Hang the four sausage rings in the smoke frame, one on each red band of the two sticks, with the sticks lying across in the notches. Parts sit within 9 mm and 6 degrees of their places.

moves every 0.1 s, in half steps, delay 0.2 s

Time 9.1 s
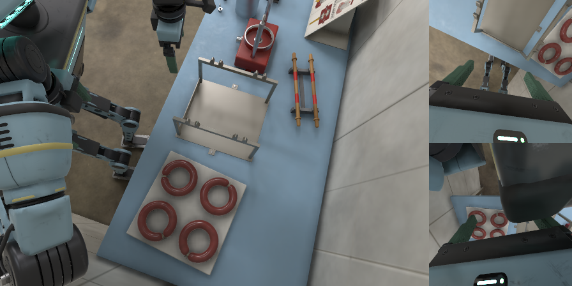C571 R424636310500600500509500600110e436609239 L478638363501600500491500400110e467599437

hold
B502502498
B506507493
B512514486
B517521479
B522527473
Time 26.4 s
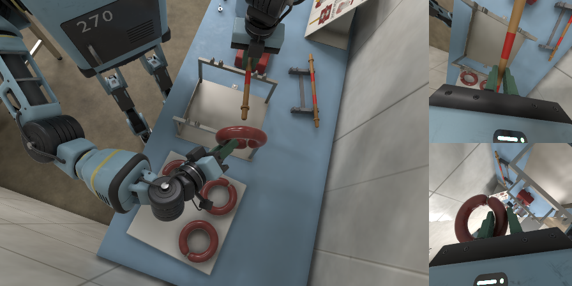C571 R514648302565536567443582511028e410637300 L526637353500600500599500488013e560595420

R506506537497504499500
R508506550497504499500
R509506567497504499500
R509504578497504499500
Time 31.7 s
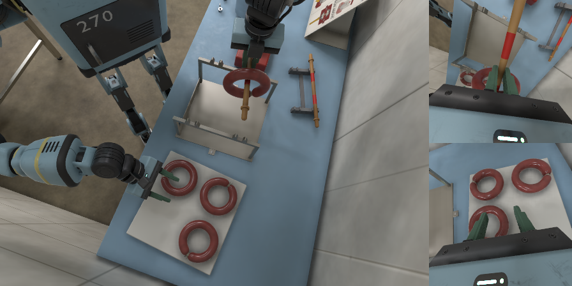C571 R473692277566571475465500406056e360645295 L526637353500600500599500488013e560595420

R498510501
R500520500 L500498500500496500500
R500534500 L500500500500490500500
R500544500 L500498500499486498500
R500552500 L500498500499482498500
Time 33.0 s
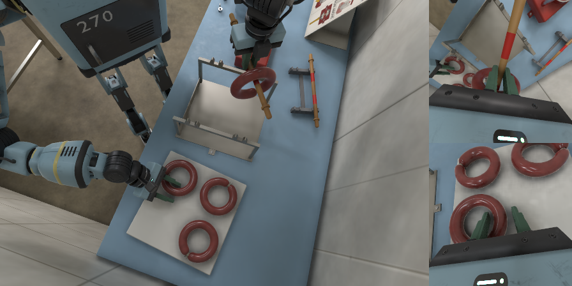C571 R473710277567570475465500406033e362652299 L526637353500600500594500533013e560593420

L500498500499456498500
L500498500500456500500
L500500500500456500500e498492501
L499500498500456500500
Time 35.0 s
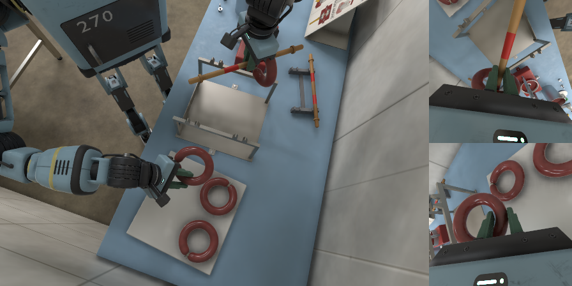C571 R487685285564576510454548425029e375642292 L526637353500600500455500590013e560590421

R531462518537508501500 L500500500502458499500
R531462518539506500500 L500498500500458500500
R531460518538506499500 L500496500500460500500
R532462519536508500500 L500498500500462500500
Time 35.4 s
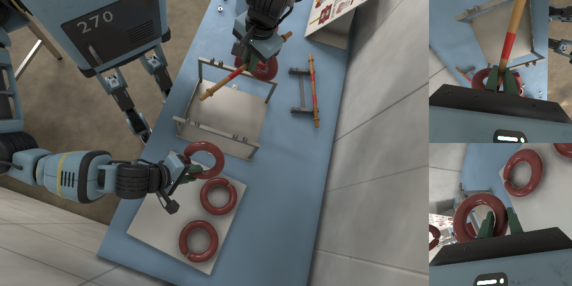C571 R494678289564571527450567445029e383641292 L526637353499600500429499571013e560589421

R532462519537508501500 L500500500502466499500
R533460516537508501500 L500498500502468499500
R531460518538508499500 L500498500500470500500
R530458519536508500500 L500498500500472500500e498490504
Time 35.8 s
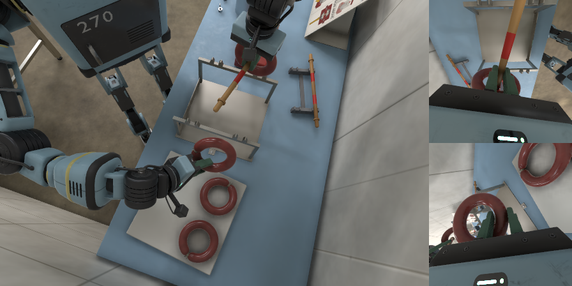C571 R501669293566562542447578468029e391641294 L526637352499600500413499549013e560589421

R528456520537508501500 L499500503500474500500
R526448524537506501500 L498498501499478498500
R518448527537506501500 L500502500502482499500
R512444525533508499500 L500498500502486499500
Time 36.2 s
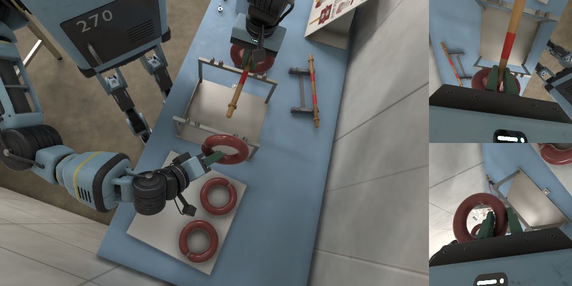C571 R507660298568549554445583494029e398640296 L526637353499600499405500531013e559588422

R508446523528506498500 L500498500500488500500
R503462519521504498500 L498498501500492500500
R502474513514502500500
R501488504 L500498500502498499500
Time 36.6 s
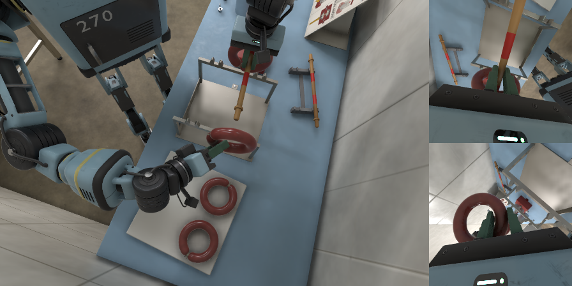C571 R509649303571537560445582514029e398640296 L526637353499600499403500523013e559588422

hold
hold
hold
R500500510497502499500
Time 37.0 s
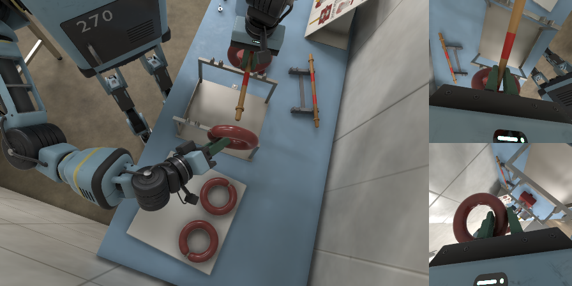C571 R510648303571536561445582517029e399640296 L526637352500600500402500522013e559588422

R502500521494502499500
R507500536493502500500
R510500551491504501500
R513500566491504501500
R514500575494502502500
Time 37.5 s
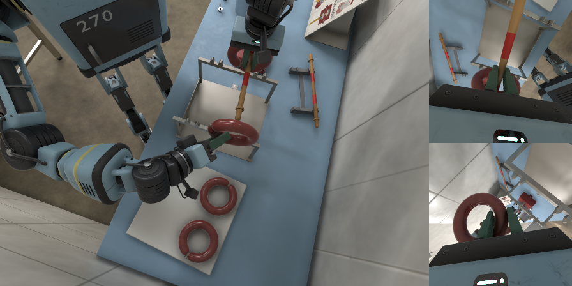C571 R511648309572539558445582514029e397641296 L526637352500600500402500522013e559588422

R517500578496502501500
R517500578
R518502577
R517502571
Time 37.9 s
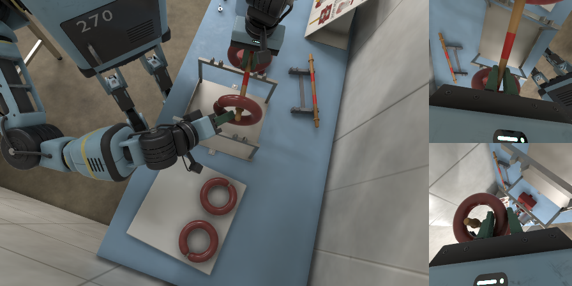C571 R514648325573542554444582511029e399641297 L526637352500600500402500522013e559588422

R513506559
R510508547
R506512530
R503512515
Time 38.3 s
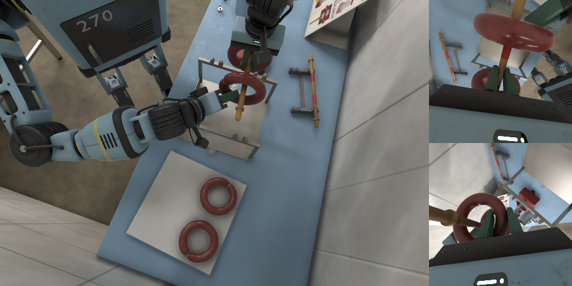C571 R517649339573542554444582511029e402642299 L526637353500600500402500522013e559588422

R500510507
R499508503500500500519
hold
hold
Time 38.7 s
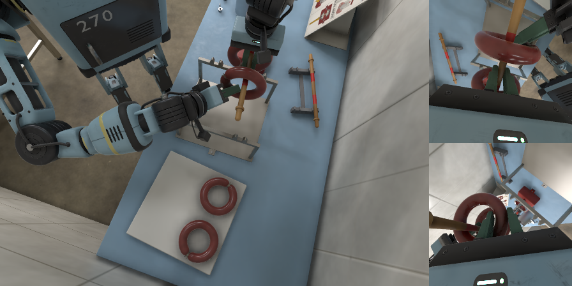C571 R518652342573542554444582511029e403643300 L526637352500600500402500522013e559588422

hold
hold
R494498494
R488494489
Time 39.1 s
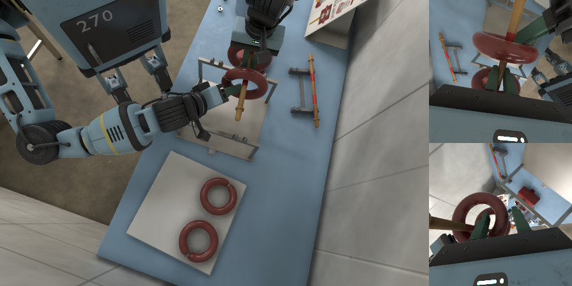C571 R518652342573542554444582511048e403643300 L526637353500600500402500522013e559588422

R477490480498500501500
R470488467497500502508
R467494448492502506500
R467504433486504507500
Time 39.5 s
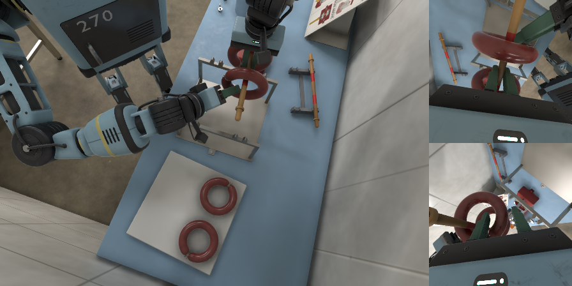C571 R515651339573543554444582511048e399642297 L526637353500600500402500522013e559588422

R470518419480506509500
R473528410475506512500 L500500500
R476534408470506516500 L505506497500502500500
R479534408468508517500 L509512492
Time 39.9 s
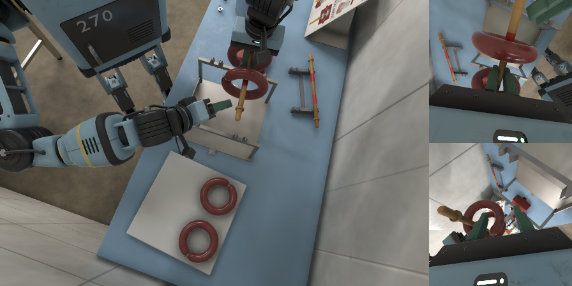C571 R508653323572553546439579503056e392637293 L526637352500600500402500522013e559588422

R478534411468510517500 L516524484500504500500
R475534413468510517500 L521536478500508500500
R475532413466510518500 L528544474500510500500
R477532412466510518500 L529550471502508499500
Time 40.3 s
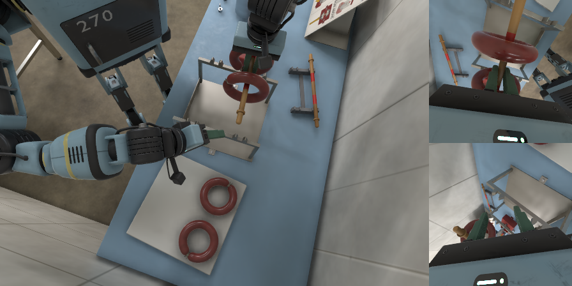C571 R503660304566570527430571489056e389630290 L529641350500600500403500525013e560591420

R475532413466508518500 L523556477502506499500
R475532413468508517500 L516560484500506500500e501520487
R475528413467510515500 L509558492e500518493
R474528416465510516500 L503554498e501522494
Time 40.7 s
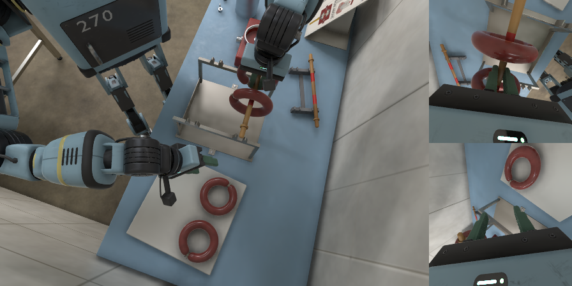C571 R498667285557582504421557478056e389626288 L534653345500600502405499530013e560596416

R475524413465510516500 L500548500e499520496
R473534414468508517500 L498548501e501520494
R475526413468508517500 L499528498
R473528414466510518500 L500518500
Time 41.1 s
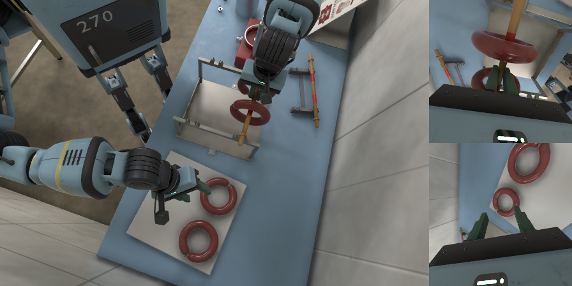C571 R492673266546586480413540472056e390623287 L535666344500600502405499531013e560600415

R476524415465510516500 L500506500
R476528418467510515500
R476534425468508517500
R479540437468508517500
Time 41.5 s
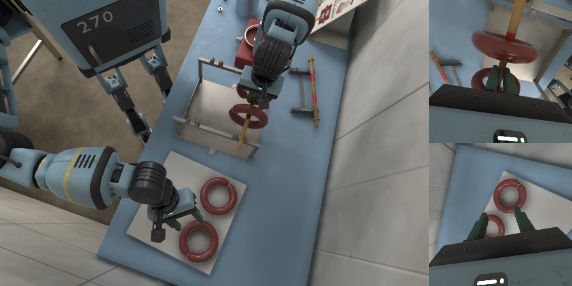C571 R487679247534583456407522470056e394623288 L535669344500600501405500531013e560601415

R486546454471508515500
R490546471476508511500
R494536485483504507500
R498528497489502505500
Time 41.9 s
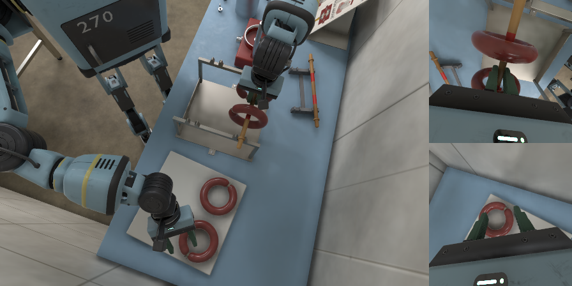C571 R483687235521575437404504473056e400628291 L535670344500600501405500531013e560601415

R500514500
hold
hold
hold
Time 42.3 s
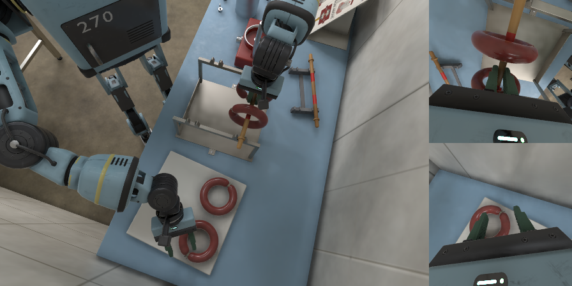C571 R482692233518571431403499474056e402630293 L535669344500600501405500531013e560601415

L500502500
L500508500
L500514500500502500500
L501520502
L501524502497500499500
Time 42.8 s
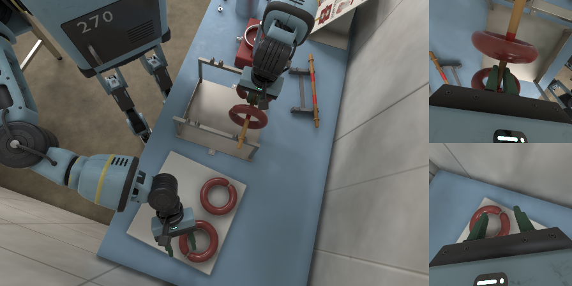C571 R482692234518571432403500474056e402630293 L535671344500600501405500531013e560602415

L500524500
L498520501
L500514500
L502510499500500500500
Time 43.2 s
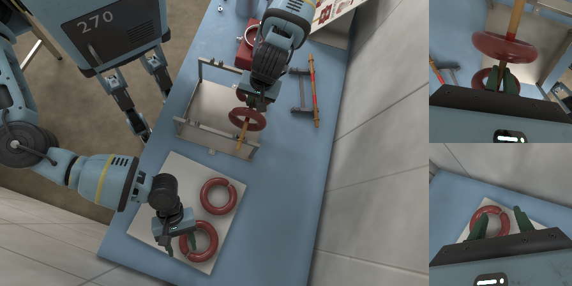C571 R483692234518571432403500474056e402630293 L535677344500600500405500532013e560605415

L502508499500500500531
hold
R500502500
hold
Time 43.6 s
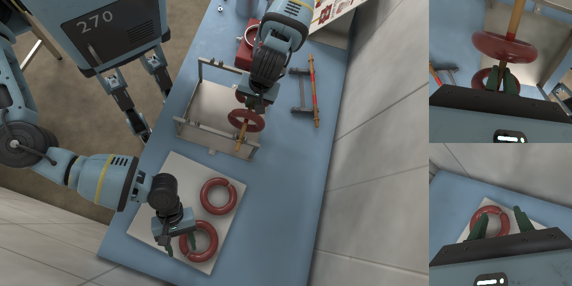C571 R482692234518571432403500474056e402630293 L535679344500600500405500532025e560606415

L498500501
hold
hold
hold
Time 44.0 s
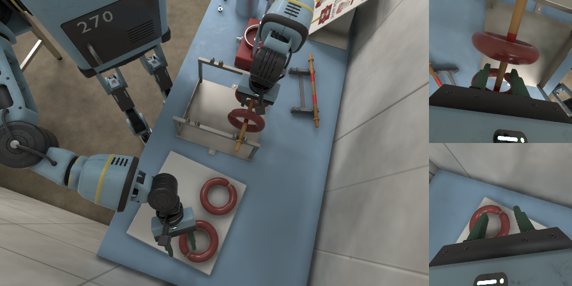C571 R482692234518571432403500474056e402630293 L535679344500600500405500532044e560606415

L500488500
L500476500
L503458501
L506446506e501472509
L521442513500498500500
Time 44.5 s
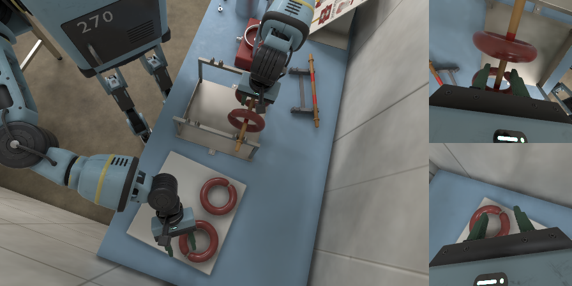C571 R482692234518571432403500474056e402630293 L535676344500600500405500532044e560604416

L537450523501496497500
L556468537501492497500
L573482547499490496500
L587494554499488496500
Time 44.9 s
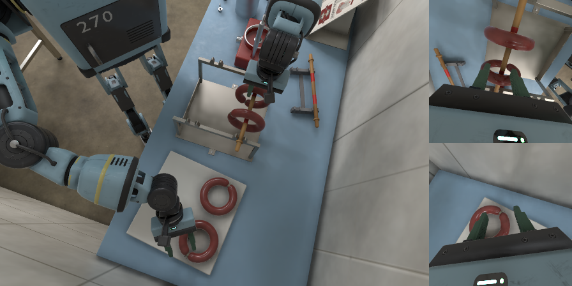C571 R482692234518571432403500474056e402630293 L541664348501600500405501530044e561600423

L592498558499488496500e504500570
L594502560499488496500e500500568
L595502559499488496500e498502564
L595502559499486496500
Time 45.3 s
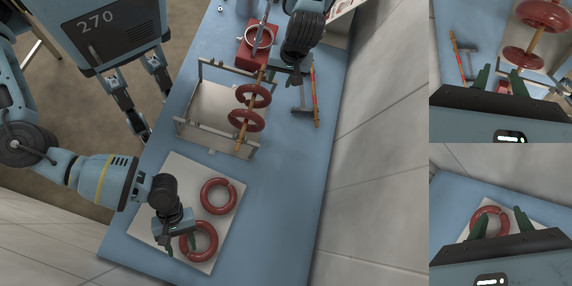C571 R482692234518571432403500474056e402630293 L560663360504600500402504521044e562600438

L594504560498486494500
L591504557498488494500
L587508554499490496500
L581520544499490496500
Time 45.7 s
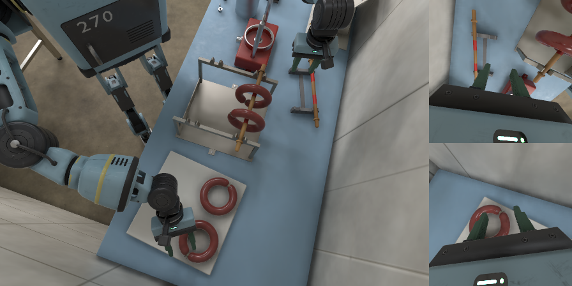C571 R482692234518571432403500474056e402630293 L580664373508600499401508512044e561602449

L569536531499492496500
L552556516501496497500
L538568503501498497500e504510478
L528570495
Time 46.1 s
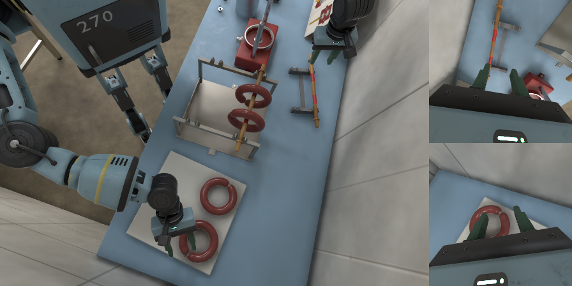C571 R482692234518571432403500474056e402630293 L596669382510600499401510505044e561604451

L522562493
L514548495
L509530496
L504514499
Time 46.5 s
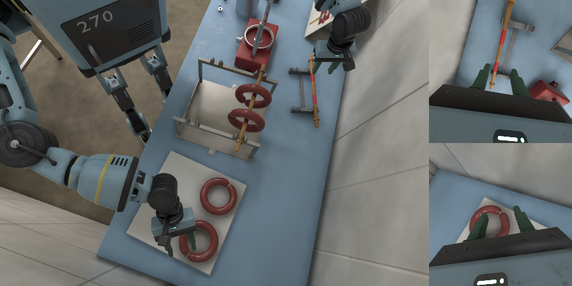C571 R482692234518571432403500474056e402630293 L602684381510599500401510505044e562607446

hold
hold
hold
R500510500 L502506499
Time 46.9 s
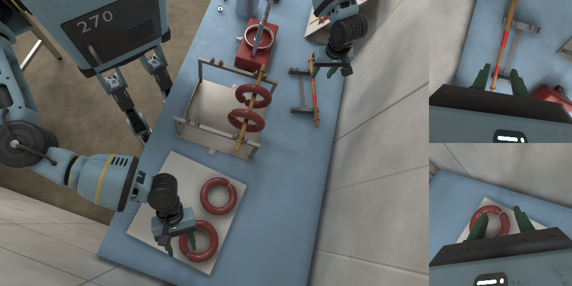C571 R482692234518571432403500474056e402630293 L602686381511599500401511505044e562608445

R498520501 L503516498
R498534501 L503532498
R498542501500502500500 L504544499
R498550501 L507554500
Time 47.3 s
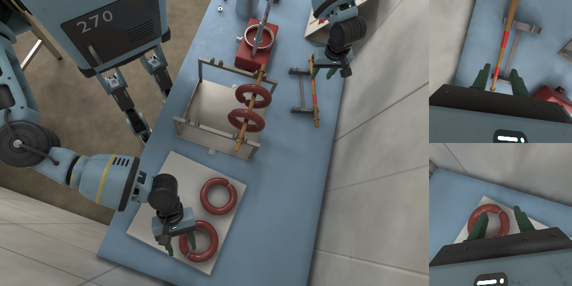C571 R482696234518571432403500474056e403632294 L603690380511599500401511505044e562609444

R498550501 L509560499
R498542501 L508558497e499518474
R498532501 L507550500
R500520500 L504538499
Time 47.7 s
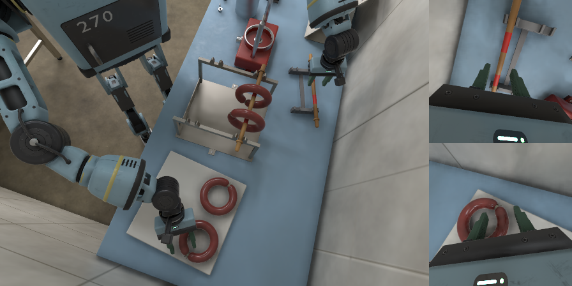C571 R482706234518571432403500475056e406637297 L604702380510599500401510505044e562614439

R500512500 L503530501
R500504500 L502518499
L502510499
L500506500
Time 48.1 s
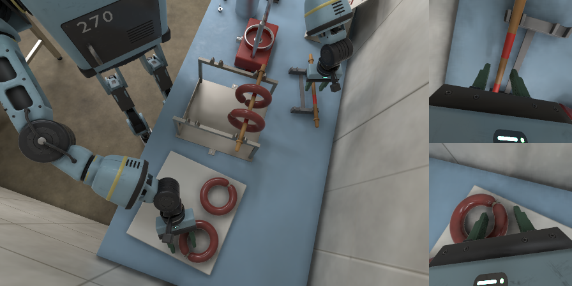C571 R482709234518571432403500475056e407639299 L605709380511599500401510505044e561617436

L500502500
hold
R500500500500500500466 L500498500500500500460
L500500500500500500460
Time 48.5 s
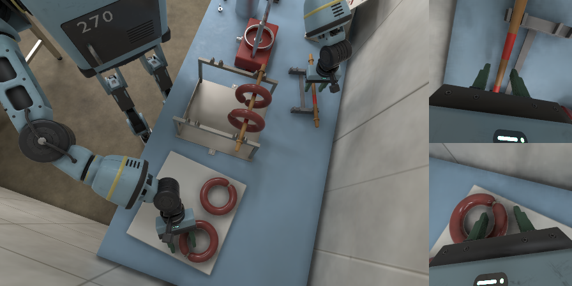C571 R482709234518571432403500475056e407639299 L605710380511599500401511505044e561617435

L500500500500500500460
hold
hold
hold
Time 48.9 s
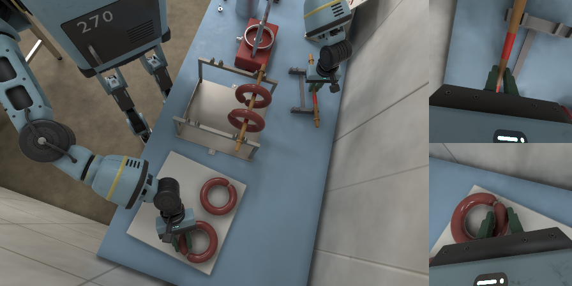C571 R482709234518571432403500475030e407639299 L605710380511599500401511505013e561617435

L500498500
R500496500500500500490 L500492500
R500490500 L500484500
R500478500 L500466500498500501500
R501466502501500497500e488476486 L500448500499500503500
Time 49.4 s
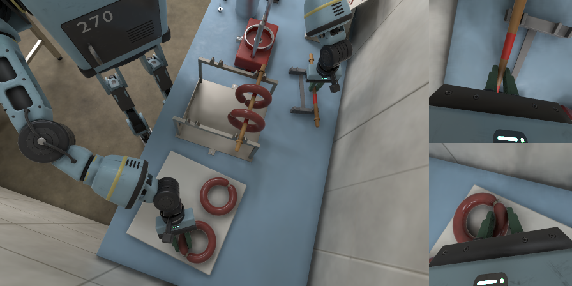C571 R482709234517571432403499475029e406639298 L605708380511599500401511505013e561616436

R504458507505500497500 L501428502501500504500
R509456513509498496500 L500412500501500504500
R513462523514496493500 L498404501502500506500
R516466530518494490500 L497398499500500507500e501464516
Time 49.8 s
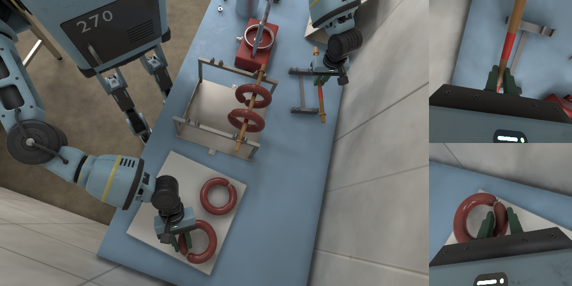C571 R483701236519573434403502474029e404633295 L606693380508600499400508505013e562611441

R521470534522492490500 L499396498500500507500e501464512
R522476536525492490500 L498400501502500506500e500468507
R521478539527492489500 L492406498502500506500
R523474538525492488500 L483410492502502506500
